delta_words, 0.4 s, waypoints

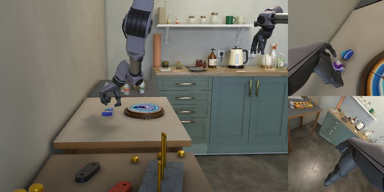R 635 73 1566, 0 100 0, -4 0 100, 96, tips 15 -12 123, 26 105 124, 5 106 125, -16 106 122, -40 102 103. L -168 333 1351, 0 100 0, 90 0 -44, 30, tips 16 -16 109, 24 -77 109, 5 -44 74, -11 -40 66, -27 -37 59. Base. Camera 375, 0 20 98, 100 0 0

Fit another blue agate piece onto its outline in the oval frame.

R right 0 L left 16 down 5 near 9 ccw 7 close 3t499499500i500500500m500500500r500500500l500500500 B500500500
